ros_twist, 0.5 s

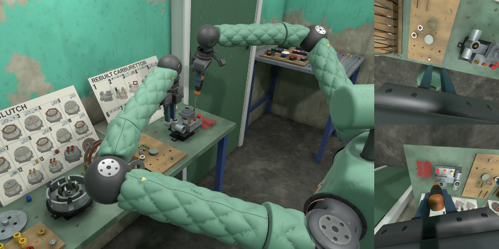R 744 -161 1109, 21 -10 -97, -26 95 -15, 29. L 733 44 1027, 0 0 -100, 0 -100 0, 21. Base. Camera 49 835 1626, 52 -68 -52, -79 -61 2

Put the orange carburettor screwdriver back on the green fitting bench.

right_twist: {linear: {x: 0.060, y: -0.045, z: 0.080}, angular: {x: 0.12, y: 0.27, z: 0.20}}
right_gripper: {position: 0.000}
left_twist: {linear: {x: -0.044, y: 0.040, z: -0.168}, angular: {x: 0.00, y: 0.00, z: 0.00}}
left_gripper: {position: 0.021}
cmd_vel: {linear: {x: 0.000, y: 0.000}, angular: {z: 0.000}}
